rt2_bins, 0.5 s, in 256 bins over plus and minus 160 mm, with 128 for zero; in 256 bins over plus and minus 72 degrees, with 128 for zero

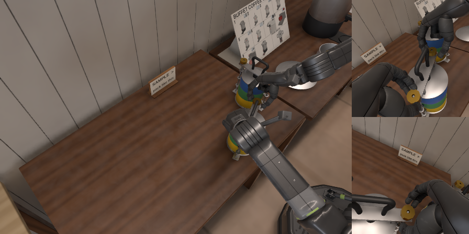R 614 95 185, 5 30 -95, 98 -19 0, 38, tips 15 20 124, 24 73 126, 6 73 125, -10 41 64, -22 39 59. L 593 238 188, -20 -29 -94, -80 60 -1, 21, tips 16 -27 124, 24 -64 126, 6 -63 125, -10 -43 56, -22 -42 50. Base. Camera 507 728 883, 35 -47 -81, -81 -58 -1

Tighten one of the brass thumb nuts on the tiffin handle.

0 129 128 128 129 129 188 153 128 128 128 128 128 128 128 128 128 128 128 129 128 128 128 128 128 128 128 128 128 240 128 128 128 128 128 128 128 128 128 128 128 128 128 128 128 128 128 128
